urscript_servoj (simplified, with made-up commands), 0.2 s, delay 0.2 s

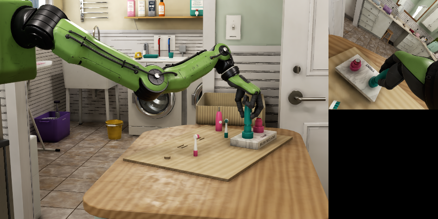R joints 41 42 62 -90 57, 542 -606 975, -1 0 -100, 14 -99 0, 17, tips 15 30 124, 23 61 125, 7 63 125, -10 43 56. Torso joints 728. Base. Camera -915 -1159 1292, 84 51 -19, 52 -86 -1
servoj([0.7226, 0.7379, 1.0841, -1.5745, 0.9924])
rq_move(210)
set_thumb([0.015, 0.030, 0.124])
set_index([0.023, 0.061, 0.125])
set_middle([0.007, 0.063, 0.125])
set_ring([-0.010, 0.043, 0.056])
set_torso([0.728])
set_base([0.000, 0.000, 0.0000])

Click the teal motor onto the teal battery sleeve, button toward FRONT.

servoj([0.7097, 0.7284, 1.0582, -1.5386, 1.0042])
rq_move(250)
set_thumb([0.018, 0.058, 0.112])
set_index([0.021, 0.046, 0.119])
set_middle([0.006, 0.050, 0.119])
set_base([0.000, 0.000, -0.0002])
